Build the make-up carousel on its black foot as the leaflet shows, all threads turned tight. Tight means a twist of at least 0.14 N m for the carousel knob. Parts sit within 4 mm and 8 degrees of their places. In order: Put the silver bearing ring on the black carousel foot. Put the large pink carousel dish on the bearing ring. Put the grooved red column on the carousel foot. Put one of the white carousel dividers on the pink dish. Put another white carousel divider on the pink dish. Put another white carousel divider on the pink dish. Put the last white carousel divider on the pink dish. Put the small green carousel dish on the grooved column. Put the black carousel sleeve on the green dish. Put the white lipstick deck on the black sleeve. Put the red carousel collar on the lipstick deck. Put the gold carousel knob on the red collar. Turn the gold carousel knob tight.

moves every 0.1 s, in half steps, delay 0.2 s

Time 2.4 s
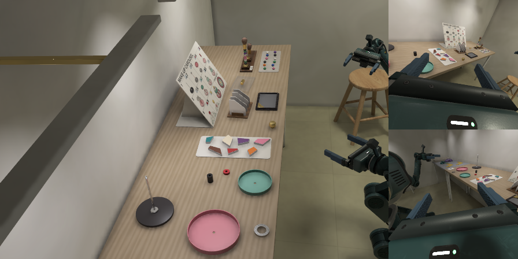C536 R655739664439507421421486560110e729790676 L593731527441506581581500559110e660794472

hold
R500496500 L500496500
R500486500e500486500 L500486500e500486500
R500472500e501472499 L500474500e501472501
R500460500e500460500 L500460500e500460500
R500452500e499454504 L500450500e496452496
R500446500e497452506 L500446500e493448496
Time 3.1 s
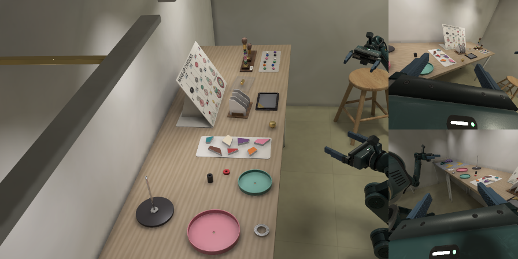C536 R655732664439507421421486560110e729785676 L593724527441506581581500559110e659789472

R500452500e499454501 L500454500e497454497
R500458500e500458500 L500458500e500458500
R500458500e500458500 L500458500e500458500
R500460500e500458500 L500458500e500460500
R500458500e500458500 L500458500e500460500
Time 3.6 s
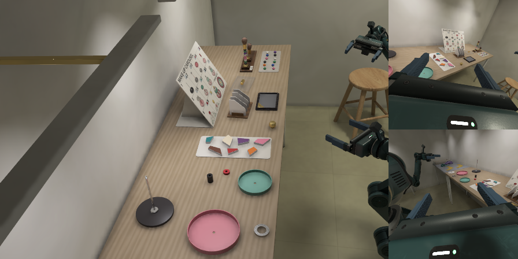C536 R655721664439507421421486560110e728773677 L593713527441506581581500559110e658776471

R500460500e501460499 L500460500e501460501
R500458500e500458500 L500460500e501458501
R500458500e500458500 L500458500e500458500
R500460500e500458500 L500458500e500458500
R500462500e500460497 L500462500e503460503
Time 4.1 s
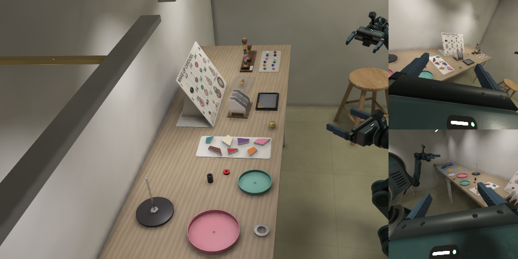C536 R655709664439507421421486560110e729761677 L593700527441506581581500559110e658765471

R500470500e501464493 L500470500e510466507
R500480500e501474493 L500480500e510478507
hold
hold
L500500500
